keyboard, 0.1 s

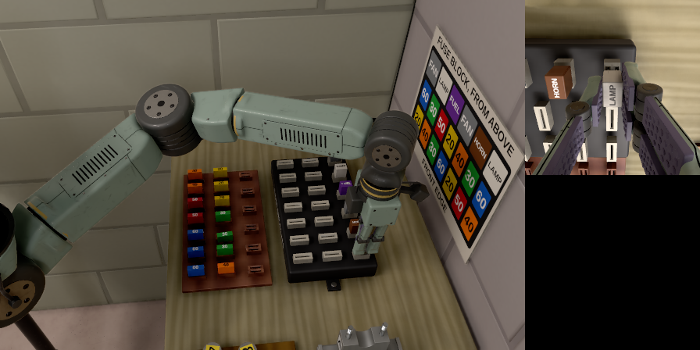R 191 733 530, 0 100 0, 10 0 -99, 16. Base. Camera 823, 0 73 69, 100 -1 0

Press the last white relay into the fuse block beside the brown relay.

> f2 z15
